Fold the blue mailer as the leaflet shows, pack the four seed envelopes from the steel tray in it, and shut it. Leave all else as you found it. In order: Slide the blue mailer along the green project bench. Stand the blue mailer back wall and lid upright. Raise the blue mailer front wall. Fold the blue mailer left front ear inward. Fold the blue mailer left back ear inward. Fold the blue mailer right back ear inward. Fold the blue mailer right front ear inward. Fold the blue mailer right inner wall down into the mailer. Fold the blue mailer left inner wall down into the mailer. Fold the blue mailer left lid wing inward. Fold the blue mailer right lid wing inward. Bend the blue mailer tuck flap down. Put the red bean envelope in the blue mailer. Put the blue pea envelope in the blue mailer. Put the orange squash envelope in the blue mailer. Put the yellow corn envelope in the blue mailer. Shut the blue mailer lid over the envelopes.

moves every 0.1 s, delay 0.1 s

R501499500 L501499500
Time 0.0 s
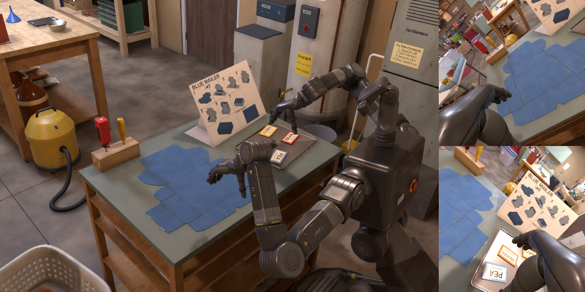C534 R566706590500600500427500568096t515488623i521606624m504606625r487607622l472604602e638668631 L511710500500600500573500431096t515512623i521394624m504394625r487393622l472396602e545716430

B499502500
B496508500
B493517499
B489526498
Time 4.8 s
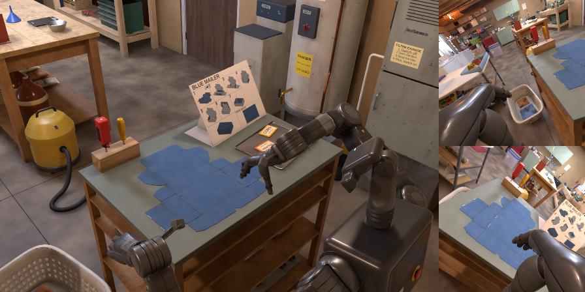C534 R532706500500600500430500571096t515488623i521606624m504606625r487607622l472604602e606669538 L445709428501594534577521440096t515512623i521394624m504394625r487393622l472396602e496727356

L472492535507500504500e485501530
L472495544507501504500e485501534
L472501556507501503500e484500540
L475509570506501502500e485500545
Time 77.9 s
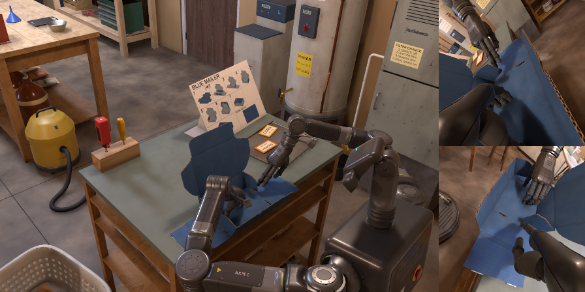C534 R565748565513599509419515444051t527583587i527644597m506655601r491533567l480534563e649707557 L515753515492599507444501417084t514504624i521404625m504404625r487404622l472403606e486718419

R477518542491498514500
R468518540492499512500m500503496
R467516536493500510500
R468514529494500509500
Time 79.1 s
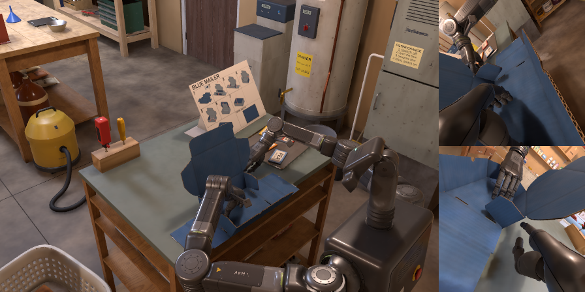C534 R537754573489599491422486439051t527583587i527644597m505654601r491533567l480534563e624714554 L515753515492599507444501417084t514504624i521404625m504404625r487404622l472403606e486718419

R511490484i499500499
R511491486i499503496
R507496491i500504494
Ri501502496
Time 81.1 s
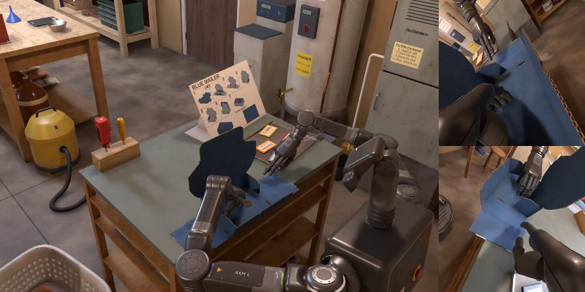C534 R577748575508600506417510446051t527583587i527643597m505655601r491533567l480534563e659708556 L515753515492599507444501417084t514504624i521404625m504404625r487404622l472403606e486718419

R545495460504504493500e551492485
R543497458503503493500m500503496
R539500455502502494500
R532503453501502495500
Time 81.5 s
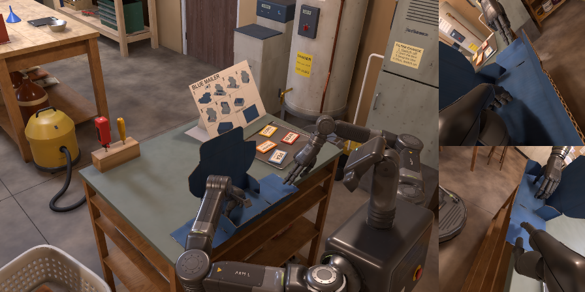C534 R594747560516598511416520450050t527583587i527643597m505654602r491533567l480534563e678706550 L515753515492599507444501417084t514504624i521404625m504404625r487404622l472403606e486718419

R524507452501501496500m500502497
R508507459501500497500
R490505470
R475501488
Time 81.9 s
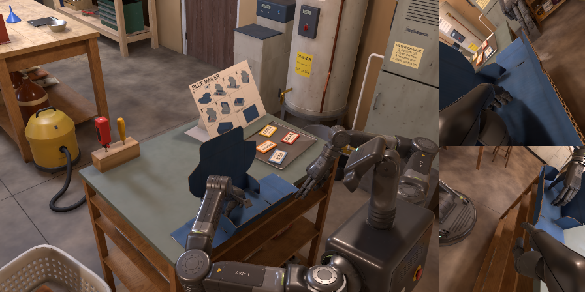C534 R600750544520597513416524451050t527583587i527643597m505654602r491533567l480534563e684706547 L515753515491599507444501417084t514504624i520404625m504404625r487404622l472403606e486718419

R469498506499499499500
R468495519500497499500e466498516
R467492523501495500500e467496514
R465491519502493502500m499505493
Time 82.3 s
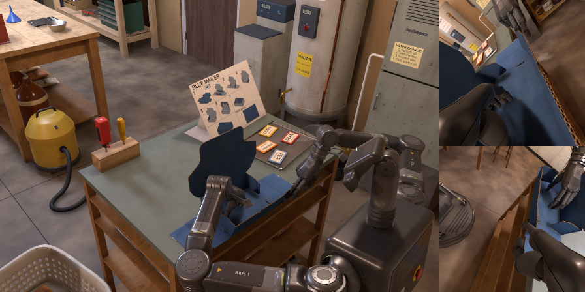C534 R588748548521597513418525448050t527583587i527643597m506653603r491533567l480534563e672706552 L515753515492599507444501417084t514504624i520404625m504404625r487404622l472403606e486718419

R463491514503491503500m498505493
R461493507505489504500m496505493
R460494502506487504500m495505493
R459497496506486504500m495505493
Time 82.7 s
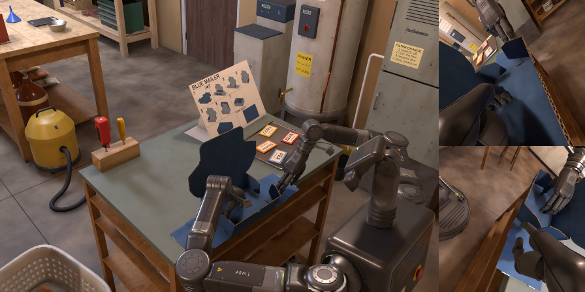C534 R574746552514597521425524439051t527583587i527643597m503655601r491533567l480534563e658706556 L515753515492599507444501417084t514504624i521404625m504404625r487404622l472403606e487718419

R460499492507486504500m498505493
R462502487507486504500m501505493e468498504
R466504483508485504500m505505493
R472505479508485503500m508503494
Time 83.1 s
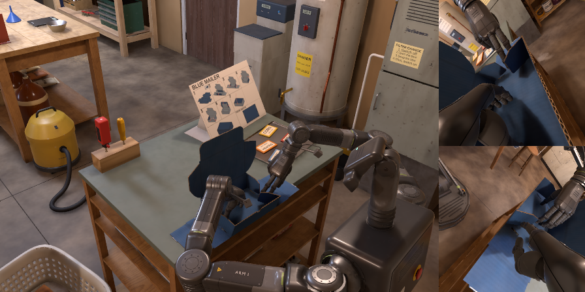C534 R559746548504595531436527428054t527583587i527643597m502660593r491533567l480534563e645705557 L515753515492599507444501417084t514504624i521404625m504404625r487404622l472403606e486718419

R481506476507486503500m507499500
R489506479505489502500i500501499m501493510
R495504488i501502498m497493511
Ri501502497m496494508
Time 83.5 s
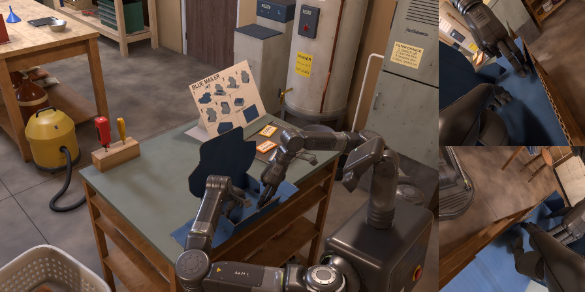C534 R554748541496592538447530421051t527583587i525643597m507656598r491533567l480534563e640706557 L515753515492599507444501417084t514504624i521404625m504404625r487404622l472403606e486718420

Ri503502497
Ri504502497
Ri505502497
Ri505502498
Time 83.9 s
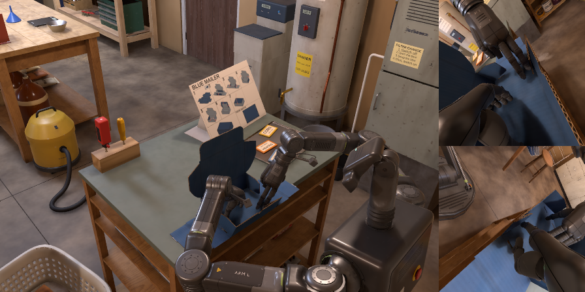C534 R554748541496592538446530421050t527583587i527644596m505653602r491533567l480534563e640706557 L515753515492599507444501417084t514504624i521404625m504404625r487404622l472403606e486718419

Ri505501498
R503498505499502499500i504501499
R509495517496508498500i503500500
R519493526494513498500i500499502
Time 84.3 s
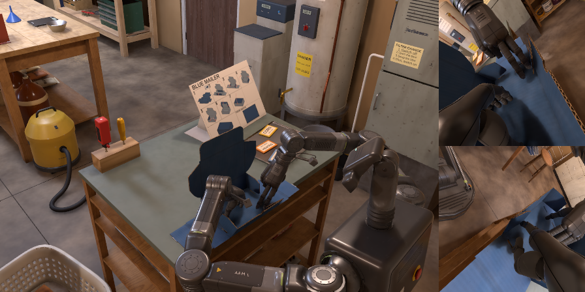C534 R555747543499593536444529423051t527583587i530645595m505653602r491533567l480534563e641706557 L515753515492599507444501417084t514503624i521404625m504404625r487404622l472403606e486718420

R528493527492516497500i496497504
R535495522492516497500i494497503e535497497
R538498516491515497500i497499500
R538502510490513499500i500501498
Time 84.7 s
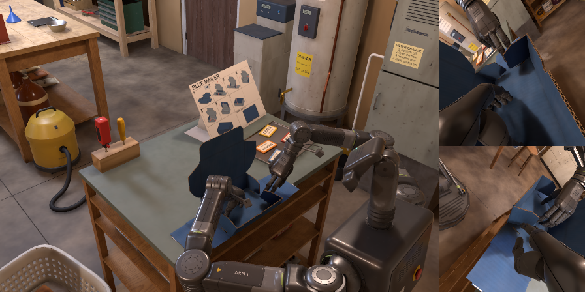C534 R568745552508596525430524433049t527583587i525642599m505653602r491533567l480534563e654705557 L515753515492599507444501417084t514504624i521404625m504404625r487404622l472403606e487718419

R536507504488511501500
R533510498487510504500
R531513491487509507500
R531514482489510509500
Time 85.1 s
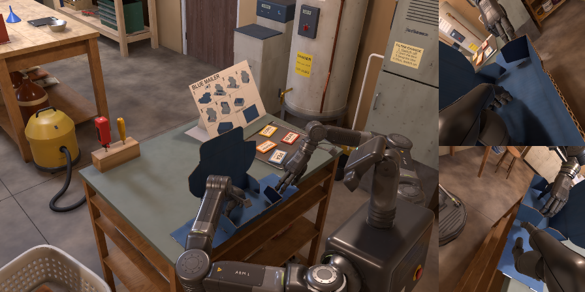C534 R581749551506599508420510441050t527583587i526643597m505653602r491533567l480534563e670708553 L515753515492599507444501417084t514504624i521404625m504404625r487404622l472403606e487718419

R532515472491511510500
R533515464492513511500
R533516460493513511500
R522512461494511510500
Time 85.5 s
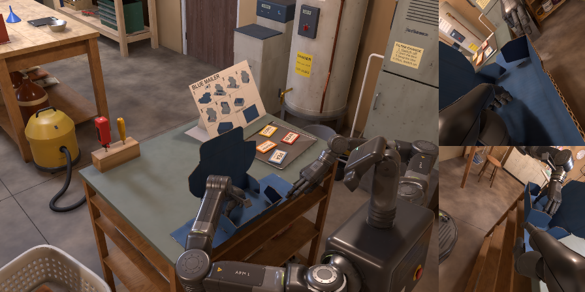C534 R594755539492600497411492454050t527583587i526643597m505653602r491533567l480534563e693707541 L515753515492599507444501417084t514504624i521404625m504404625r487404622l472403606e487718419

R499506465496507506500
R478499470498503502500
R468497474499501500500
R469494479500502499500
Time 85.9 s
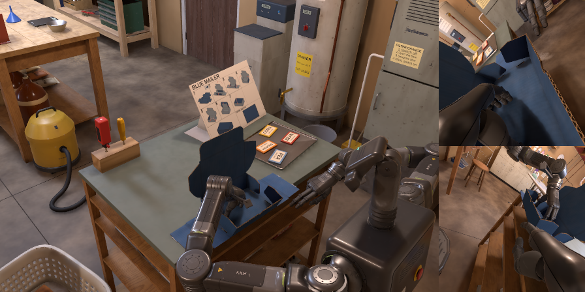C534 R590756526487599494409486460050t527583587i526643597m505653602r491533567l480534563e694708540 L515753515491599507444501417084t514503624i520404625m504404625r487404622l472403606e487718419

R473492486
R477489496500502500500
R480488506e484500511
R483488513e487497509
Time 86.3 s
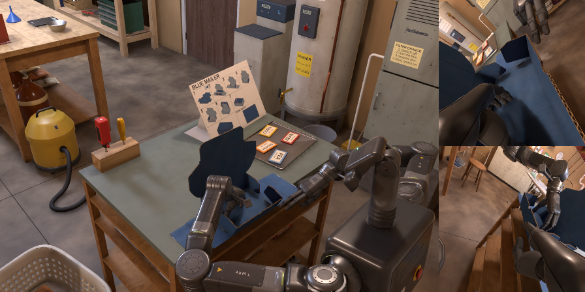C534 R581752523487599494408486463050t527583587i526643597m505653602r491533567l480534563e685710546 L515753515491599507444501417084t514504624i521404625m504404625r487404622l472403606e487718419

R486490515
R489494512
R493497507m499499502
Rm498498504
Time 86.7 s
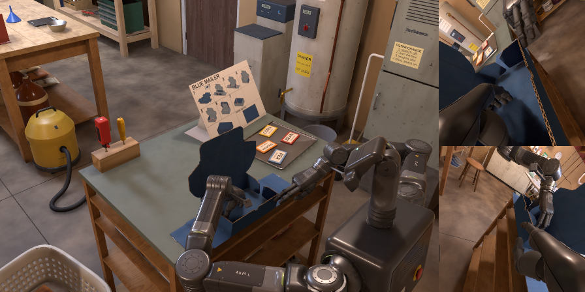C534 R577750527487599494408486463049t527583587i526643597m505652603r491533567l480534563e681709548 L515753515491599507444501417084t514504624i521404625m504404625r487404622l472403606e487718419

Rm497497504
Rm496499501
Rm496502497
Rm496505493
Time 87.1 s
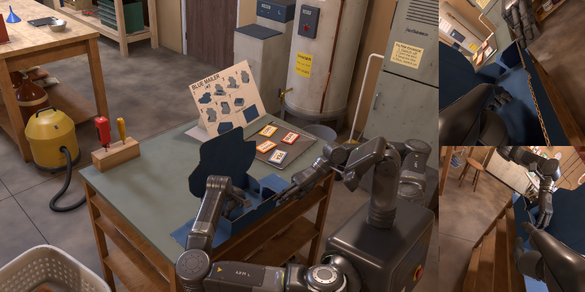C534 R577750527487599494408486462049t527583587i526643597m503651605r491533567l480534563e681709548 L515753515491599507444501417084t514504624i521404625m504404625r487404622l472403606e487718419

Rm498506491
R498500500m500507490
Rm503506493
Rm504502499
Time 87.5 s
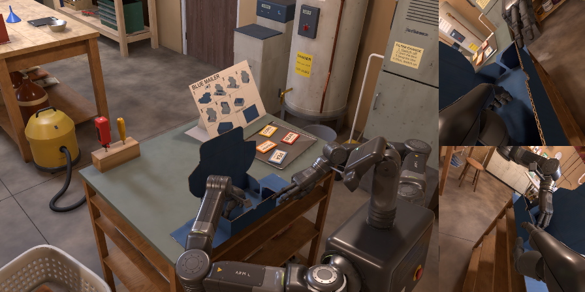C534 R577750527487599494408486462052t527583587i526643597m503659595r491533567l480534563e681709548 L515753515491599507444501417084t514504624i521404625m504404625r487404622l472403606e487718419

Rm504496506
Rm500494507
Rm498496505
hold
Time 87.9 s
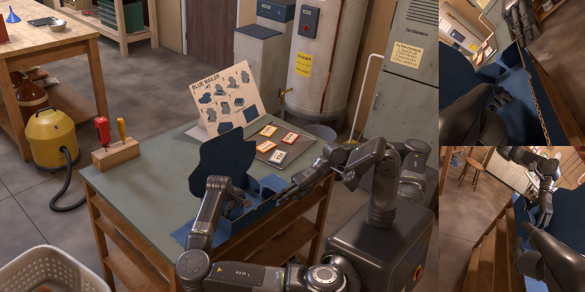C534 R577750527487599494408486463050t527583587i526643597m506654601r491533567l480534563e681709548 L515753515491599507444501417084t514504624i521404625m504404625r487404622l472403606e487718419

R499500500m497499501
R506502497m496498502
R514504495m495498502
R524505501m498499501
R530503512500499500500m502501499
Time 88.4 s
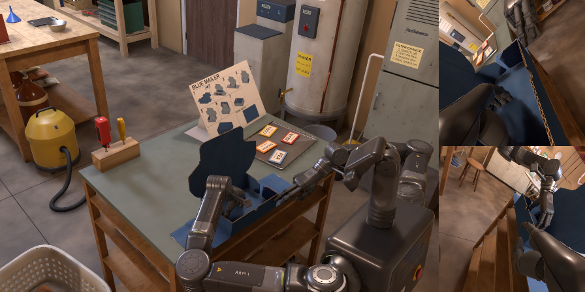C534 R581751526487599495408486463049t527583587i526643597m501652603r491533567l480534563e686709545 L515753515491599507444501417084t514504624i521404625m504404625r487404622l472403606e487718419

R535503523500498500500
R535501529500497500500
R522489531500498502500
R505473533500501504500
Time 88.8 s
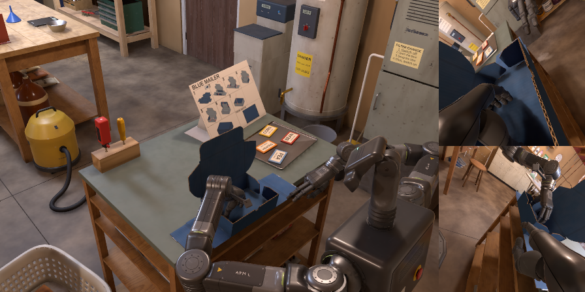C534 R594751535486599494409485460050t527583587i526643597m504653602r491533567l480534563e697706537 L515753515491599507444501417084t514504624i520404625m504404625r487404622l472403606e487718419

R492462533501502506500
R489462531501502506500
R492474521501501505500
R496488510
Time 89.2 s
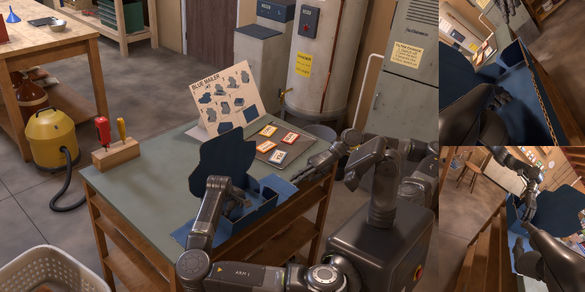C534 R592738547478598496410478462050t527583587i526643597m504653602r491533567l480534563e695705539 L515753515491599507444501417084t514504624i520404625m504404625r487404622l472403606e487718419

hold
hold
hold
Rt494469528i496467523m500454524r498513536l500503524
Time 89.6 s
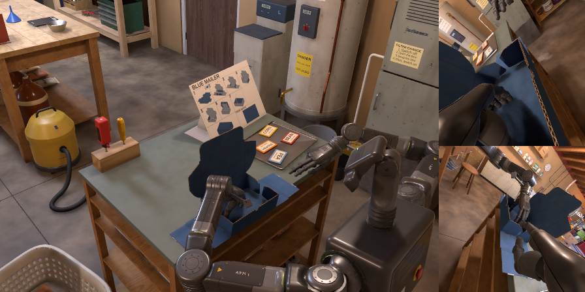C534 R592737548477597496410477462050t527583587i526643597m504653602r491533567l480534563e695705539 L515753515491599507444501417084t514504624i521404625m504404625r487404622l472403606e487718419

Rt488425538i495453528m500445524r495553555l496526545
Rt489424532i496465521m500462515r494564547l491563539
Rt493439511i498488507m500489501r499552519l491561517
Rt498464498i499503501m500502500r501525501l495542495
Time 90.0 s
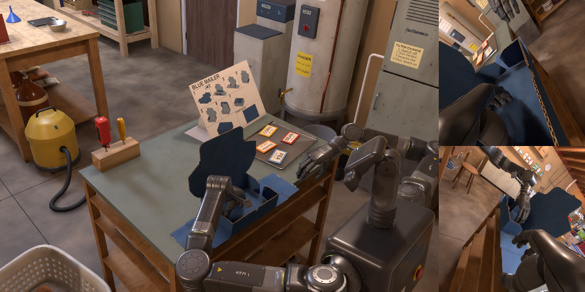C534 R592737548477597496410477462082t516507627i521603624m504605626r486592623l472587610e695705539 L515753515491599507444501417084t514504624i521404625m504404625r487404622l472403606e487718419

Rr502512499l500516493
Rr500510499l501508496
Rt500497499
hold
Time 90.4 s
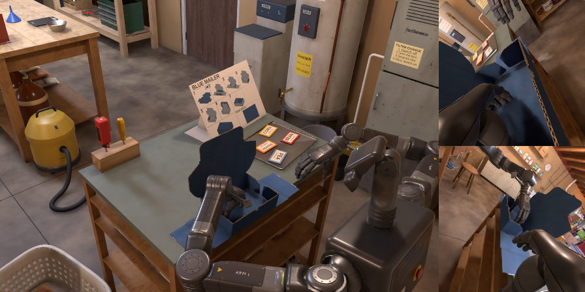C534 R592737548477597496410477462096t515488623i521606624m504606626r487606622l472602603e695705539 L515753515491599507444501417084t514504624i521404625m504404625r487404622l472403606e487718419

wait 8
Re499503500
hold
Re499504500
Re499506500 Le501507499
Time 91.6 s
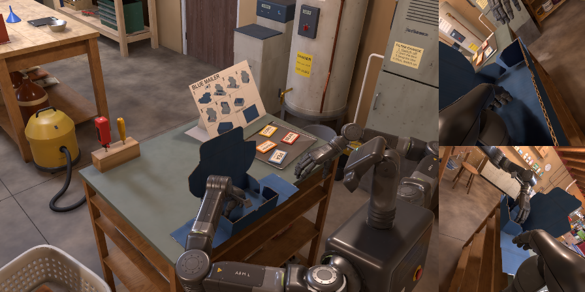C534 R592737548477597496410477462096t515488623i521606624m504606626r487607622l472603603e695706539 L515753515491599507444501417084t514504624i520404625m504404625r487404622l472403606e486718419

hold
Re498507500
hold
Re498507500
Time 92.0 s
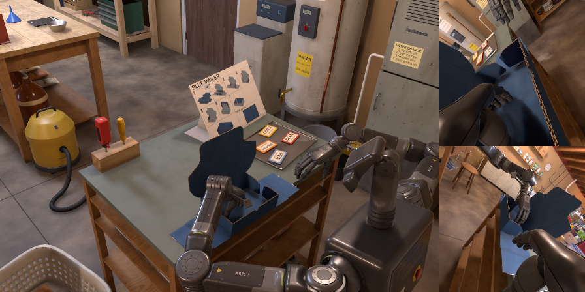C534 R592737548477597496410477462096t515488623i521606624m504606626r487607622l472603603e695708539 L515753515491599507444501417084t514504624i520404625m504404625r487404622l472403606e486719420

Re498510500
Re497514501
Re496516501
Re494519502
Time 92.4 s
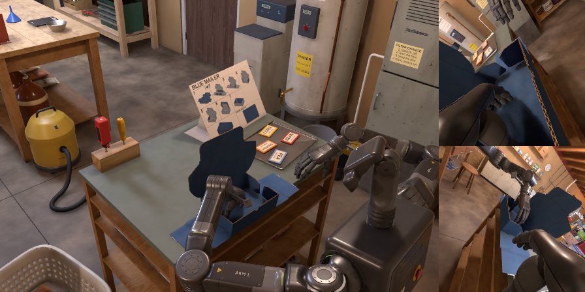C534 R592737548477597496410477462096t515488623i521606624m504606626r487607622l472603603e694713540 L515753515491599507444501417084t514504624i521404625m504404625r487404622l472403606e486718419

Re495521501
Re491525502
R490497510499501502500
R476492524498503505500
